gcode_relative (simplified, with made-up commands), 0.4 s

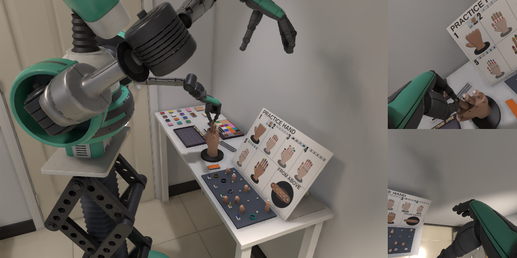R 489 11 631, 0 0 -100, 100 0 0, 96, tips 15 -12 123, 21 106 124, 4 106 125, -13 107 122, -28 104 102. L 371 446 198, 3 1 -100, -90 -43 -3, 0, tips 15 -37 124, 16 -55 125, 6 -45 63, -10 -42 56, -22 -42 51. Base. Camera 336 -772 792, -4 88 -47, 100 5 1

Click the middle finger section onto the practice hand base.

T2 G91 G1 X-0.7 Y0.2 Z11.1 A0.0 B0.0 C0.0 S0.3
